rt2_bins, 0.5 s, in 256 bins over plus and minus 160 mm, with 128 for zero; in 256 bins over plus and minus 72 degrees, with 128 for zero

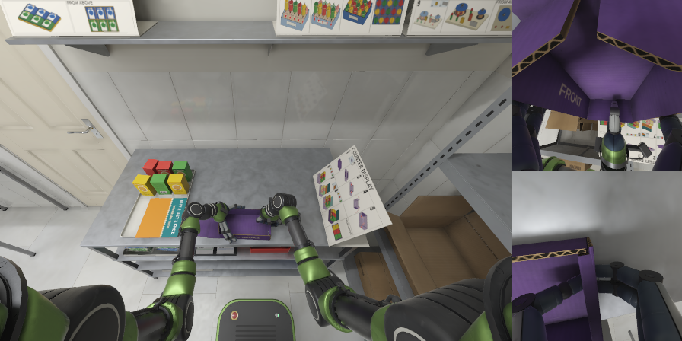R 501 -78 848, 3 -14 -99, -4 -99 13, 4, tips 0 -18 126, 12 3 129, -12 3 129. L 481 83 892, -19 -69 -70, 96 -27 0, 126, tips 0 91 134, 12 -85 139, -12 -76 145. Base. Head 0 50. Camera 107 0 1749, 64 0 -77, 0 -100 0

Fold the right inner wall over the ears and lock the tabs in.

0 128 128 137 126 128 128 242 128 124 128 128 133 129 128 133 129 128 128 128 128 128 128 0 128 129 127 128 128 129 128 127 127 128 128 128 128 128
